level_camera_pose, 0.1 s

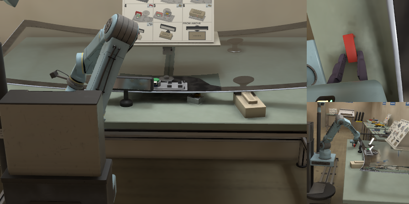R -367 757 1854, -49 87 2, 2 -1 100, 29. Base. Camera 1632, -1 38 93, 100 1 0
R408689714451587502502499600029 B500500500

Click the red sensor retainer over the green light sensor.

R408688714451587502502499600034
